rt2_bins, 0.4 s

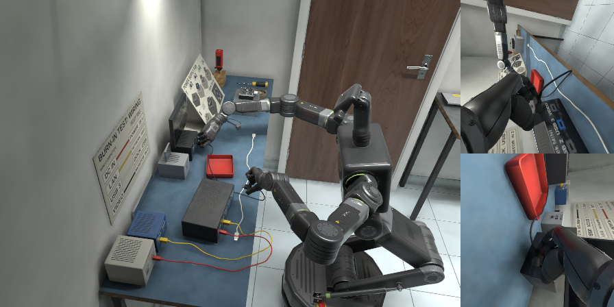R 753 -229 36, 67 1 -74, -1 100 0, 8, tips 18 31 106, 18 62 108, 6 46 63, -10 43 55, -22 42 51. L 485 113 104, 67 -7 -74, 11 99 0, 8, tips 18 -31 106, 19 -62 108, 7 -45 62, -10 -43 56, -22 -42 50. Base. Camera 414 1170 1112, 11 -78 -62, -99 -15 2

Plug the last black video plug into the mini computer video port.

0 129 129 127 128 128 128 255 129 135 123 130 122 123 128 128 128 128 128 128 128 128 128 128 128 128 128 128 128 255 128 128 128 128 128 128 128 128 128 128 128 128 128 128 128 128 128 128
